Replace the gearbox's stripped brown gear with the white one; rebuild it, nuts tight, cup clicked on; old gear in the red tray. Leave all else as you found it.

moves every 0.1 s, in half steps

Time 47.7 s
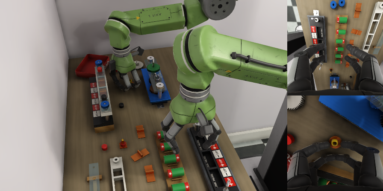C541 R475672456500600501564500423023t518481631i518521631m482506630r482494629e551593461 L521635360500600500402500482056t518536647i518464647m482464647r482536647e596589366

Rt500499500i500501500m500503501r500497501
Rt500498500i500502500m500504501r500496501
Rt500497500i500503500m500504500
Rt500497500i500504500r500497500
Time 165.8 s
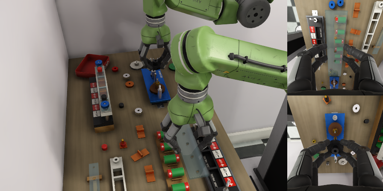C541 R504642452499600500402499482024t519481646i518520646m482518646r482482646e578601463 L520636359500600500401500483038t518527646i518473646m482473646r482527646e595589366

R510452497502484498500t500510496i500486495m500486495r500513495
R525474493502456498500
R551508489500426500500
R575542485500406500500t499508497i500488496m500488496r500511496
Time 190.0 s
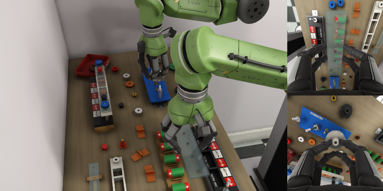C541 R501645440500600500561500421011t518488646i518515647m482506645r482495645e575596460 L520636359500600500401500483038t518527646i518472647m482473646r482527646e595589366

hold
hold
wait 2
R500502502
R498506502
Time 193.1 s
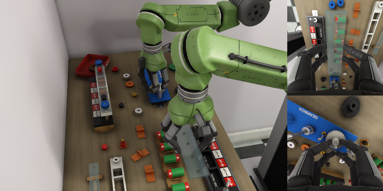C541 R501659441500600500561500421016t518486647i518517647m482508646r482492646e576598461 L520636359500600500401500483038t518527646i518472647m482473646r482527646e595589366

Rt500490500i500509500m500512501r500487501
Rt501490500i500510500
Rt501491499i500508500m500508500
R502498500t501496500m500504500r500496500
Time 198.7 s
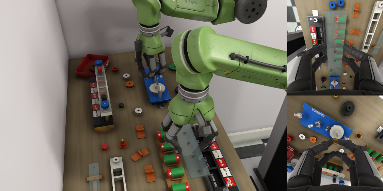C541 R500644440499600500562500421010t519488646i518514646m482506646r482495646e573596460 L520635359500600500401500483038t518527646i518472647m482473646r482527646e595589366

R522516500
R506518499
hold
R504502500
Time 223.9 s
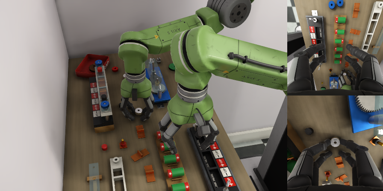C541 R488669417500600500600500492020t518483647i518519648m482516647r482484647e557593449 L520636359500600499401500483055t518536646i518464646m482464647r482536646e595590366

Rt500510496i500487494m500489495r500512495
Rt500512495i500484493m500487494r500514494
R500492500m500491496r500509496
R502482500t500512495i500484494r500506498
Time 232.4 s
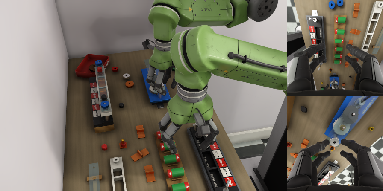C541 R510650430500600500562500579028t518478646i518522646m482522646r482479646e581594461 L520636360500600499401500483055t518536646i518464646m482464647r482536646e595590366

R508500517500380500500
R506500520498380500500
R502498520498378500500
R496498518500378500500
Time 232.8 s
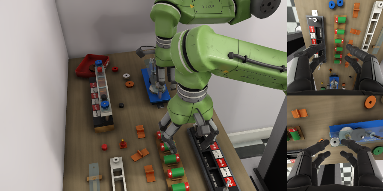C541 R511650434500600500481500598028t518478646i518522646m482522646r482479646e583592462 L520636360500600499401500483055t518536646i518464646m482464647r482536646e595590366

R494500517500386502500
R495500511500426502500
R500500504500470500500
hold
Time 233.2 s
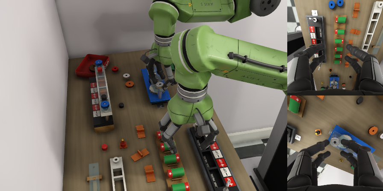C541 R510650436500600500433500574028t518478646i518522646m482522646r482479646e583591462 L520636360500600499401500483055t518536646i518464646m482464647r482536646e595590366

hold
R502498500500504500500t500502500i500498500m500498500r500502500
R502498500500506500500t500504500i500496500m500496500r500504500
R502498500500506500500t500504500i500496500m500496500
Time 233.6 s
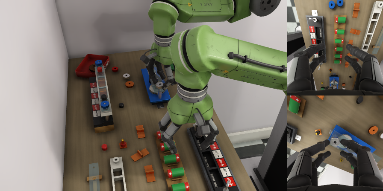C541 R510650436500600500434500575025t518480646i518521646m482521646r482480646e583591462 L520636360500600499401500483055t518536646i518464646m482464647r482536646e595590366

R502498500500506500500t500504500i500496500m500496500r500504500
R502498500500506500500t500501500i500499500m500499500r500501500
R504498498500514500500t500505498i500492497m500493498r500506498
R505500493500550500500t500510496i500486494m500487495r500513495
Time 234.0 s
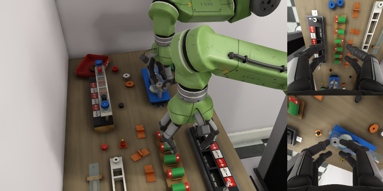C541 R510650436500600500439500579022t518481647i518519647m482517646r482484646e583591462 L520636360500600499401500483055t518536646i518464646m482464647r482536646e595590366

R507500487500592500500t500513495i500482493m500484493r500516493
R506500483500614500500m500489495r500511495
R504498482500620502500t501513495i500483494m500493497r500507497
R500498482500620500500m500494498r500506498
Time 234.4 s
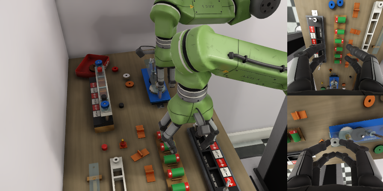C541 R511650433500600500506500600018t518483646i518517645m482506642r482494642e583593462 L520635360500600499401500483055t518536646i518464646m482464647r482536646e595590366

R496498482500620500500
R492498485500620500500
R489498487500622500500
R487498491500622500500
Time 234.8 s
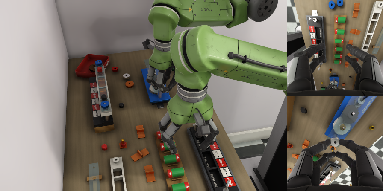C541 R510650429500600500579500561018t519483646i518517646m482506642r482494642e580595460 L520636360500600499401500483055t518536646i518464646m482464647r482536646e595590366

R485500493500620500500
R484500498500620500500
R484498502500622500500
R484498506500620500500
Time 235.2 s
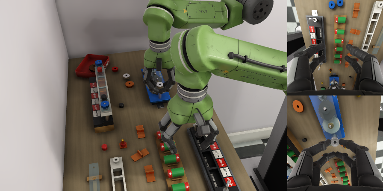C541 R506650429500600500598500481018t519483646i518517646m482506642r482494642e576596459 L520635360500600499401500483055t518536646i518464646m482464647r482536646e595590366

R485500510500620500500
R487500513500620500500
R491498515500622500500
R494498517500622500500
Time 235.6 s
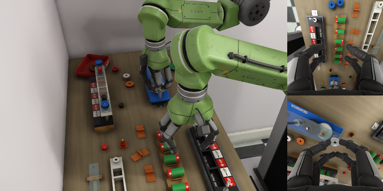C541 R503650431500600500550500414018t519483646i518517646m482506642r482494642e574597458 L520636360500600499401500483055t518536646i518464646m482464647r482536646e595590366

R498500518500620500500
R502500520500620500500
R506498518500612500500
R505498512500574500500
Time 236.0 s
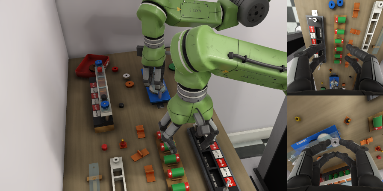C541 R502650435500600500470500405018t519483646i518517646m482506642r482494642e575598459 L520636360500600499401500483055t518536646i518464646m482464647r482536646e595590366

hold
hold
hold
R502500500502498500500t500506498i501491497m500497499r500503499
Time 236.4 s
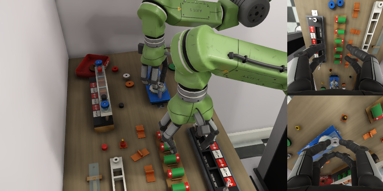C541 R503650435500600500458500409018t519483646i518517646m482506642r482494642e575598460 L520636360500600499401500483055t518536646i518464646m482464647r482536646e595590366

R502500498500488500500t500501500i500499500m500499500r500501500
R501498492500448500500t500499500i500501500m500501500r500499500
R501498486500408500500t500499500i500502500m500502500r500498500
R500500482500384500500t500498500i500501500m500502500r500498500
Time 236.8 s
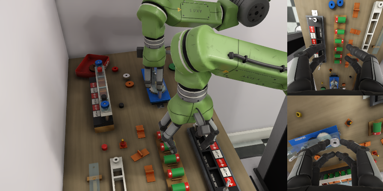C541 R502650433500600500500500400023t519481646i518520646m482508643r482492643e575598459 L520635360500600499401500483055t518536646i518464646m482464647r482536646e595590366

R502500482500380500500t500498500i500502500m500503500r500497500
R508498483500378500500t500497499i500502500
R513498485500378500500t500499500m500507502r500492502
R517498488500378500500t500499500m500509503r500490503
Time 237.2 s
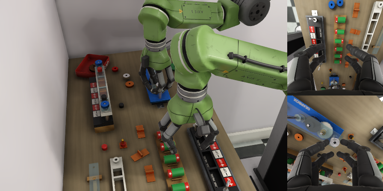C541 R504650430500600500576500435027t519478646i518521646m482513644r482487644e575597458 L520636360500600499401500483055t518536646i518464646m482464647r482536646e595590366

R517498490498378500500i500501500m500509503r500490503
R520500494498380500500m500507502
R520500498500380500500r500496501
R522500502500380502500
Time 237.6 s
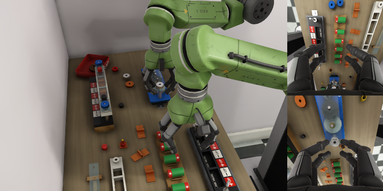C541 R507650429500600500599500515028t519478646i518522646m482521646r482479646e577596459 L520635360500600499401500483055t518536646i518464646m482464647r482536646e595590366

R521498506500378500500m500502500
R517498510500378500500
R514498515500378500500
R512500517498378500500
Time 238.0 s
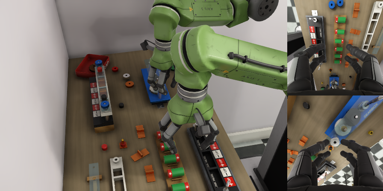C541 R511650431500600500553500585028t519478646i518522646m482522646r482479646e581594461 L520636360500600499401500483055t518536646i518464646m482464647r482536646e595590366

R510500517500380500500
R506500518500380500500
R502498520500378500500
R498498518500378500500
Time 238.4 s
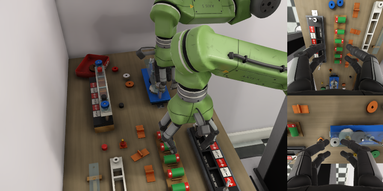C541 R511650435500600500471500596028t519478646i518522646m482522646r482479646e583592462 L520636360500600499401500483055t518536646i518464646m482464647r482536646e595590366

R494500517500386500500
R495500511500426500500
R500500504500470500500
hold
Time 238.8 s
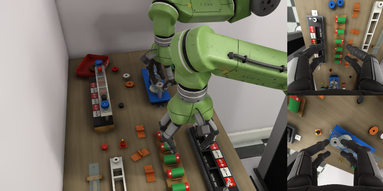C541 R510651436500600500433500574028t519478646i518522646m482522646r482479646e583591462 L520636360500600499401500483055t518536646i518464646m482464647r482536646e595590366

R502498500
Rt500502500i500498500m500498500r500502500
R502498500500504500500t500504500i500496500m500496500r500504500
Rt500504500i500496500
R502498500500506502500t500504500i500496500m500496500r500504500
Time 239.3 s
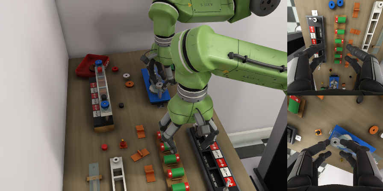C541 R510650436500600500435500576023t519481646i518520647m482519646r482482646e583591462 L520636360500600499401500483055t518536646i518464646m482464647r482536646e595590366

R502498500500506502500t499500500i500499500m500500501r500500501
R502498500500506500500t500505498i500492497m500494498r500506498
R502500500500512500500t500510496i500485494m500488495r500512495
R505500493498550500500t500513495i500481493m500483493r500517493
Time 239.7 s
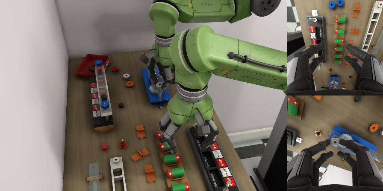C541 R510650436500600500441500581020t518482646i518518646m482511643r482490643e583591462 L520636360500600499401500483055t518536646i518464646m482464647r482536646e595590366

R509498487498592500500i500483493m500488495r500512495
R506498483500616500500t500513495i500482493r500507497
R504498482500620500500
R498498482500620500500t500513495i500483494m500494498r500506498
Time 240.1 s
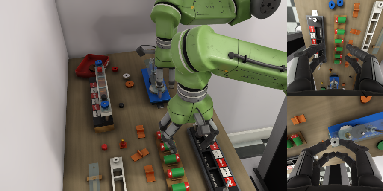C541 R511650432500600500517500599018t518483646i518517646m482507642r482494642e583593462 L520635360500600499401500483055t518536646i518464646m482464647r482536646e595590366

R496498482500620500500
R492498485500620500500
R489500487500622500500
R487500491500622500500
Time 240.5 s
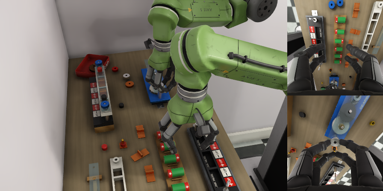C541 R509650429500600500585500552018t518483646i518517646m482507642r482494642e580595460 L520635360500600499401500483055t518536646i518464646m482464647r482536646e595590366

R485498493500620500500
R484500498500620500500
R484500502500622500500
R484498506500620500500
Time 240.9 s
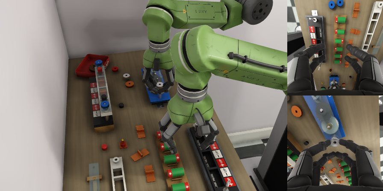C541 R505650429500600500595500470018t518483646i518517646m482506642r482494642e576596459 L520636360500600499401500483055t518536646i518464646m482464647r482536646e595590366

R485500510500620500500
R489500513500620500500
R491498515500620500500
R494500517500620500500t501513495i499483493
